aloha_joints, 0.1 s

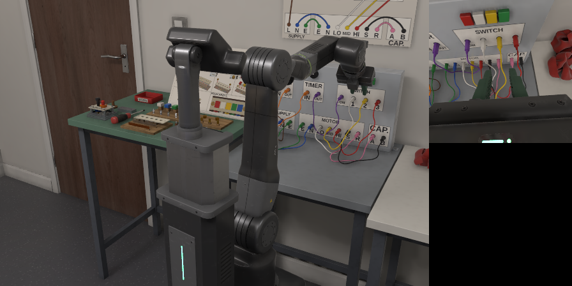R joints 0 14 68 7 53 -10, 637 -42 259, 70 10 -71, 14 -99 0, 30. Torso joints 217. Base. Camera -795 -580 671, 71 59 -38, 63 -78 -2
[-0.003, 0.246, 1.190, 0.119, 0.929, -0.169, 0.27, 0.217, 0.000, 0.000, 0.000]

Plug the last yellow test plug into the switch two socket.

[0.003, 0.206, 1.223, 0.123, 0.942, -0.174, 0.54, 0.217, 0.000, 0.000, 0.000]
